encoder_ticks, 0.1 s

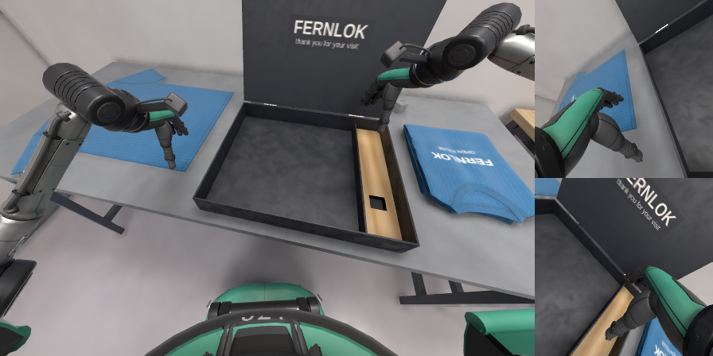R joints 97 74 -82 112 68 -67 42, 541 -305 177, 0 0 -100, 100 0 0, 96, tips 15 -12 123, 21 106 124, 4 106 125, -13 107 122, -28 104 102. L joints 36 44 -21 128 36 -97 39, 484 205 136, 0 0 -100, -100 0 0, 96, tips 15 12 123, 21 -106 124, 4 -106 125, -12 -107 122, -28 -104 102. Torso joints 221. Base. Camera 144 -6 460, 58 -3 -81, -5 -100 1
3154,2893,1110,3322,2825,1287,2521,96,15,-12,123,21,106,124,4,106,125,-13,107,122,-28,104,102,2459,2545,1814,3505,2454,940,2493,96,15,12,123,21,-106,124,4,-106,125,-12,-107,122,-28,-104,102,221,0,0,2048

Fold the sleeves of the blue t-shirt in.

3156,2889,1110,3323,2823,1282,2524,96,15,-12,123,21,106,124,4,106,125,-13,107,122,-28,104,102,2454,2548,1819,3504,2457,945,2491,96,15,12,123,21,-106,124,4,-106,125,-13,-107,122,-28,-104,102,221,2,16,2043
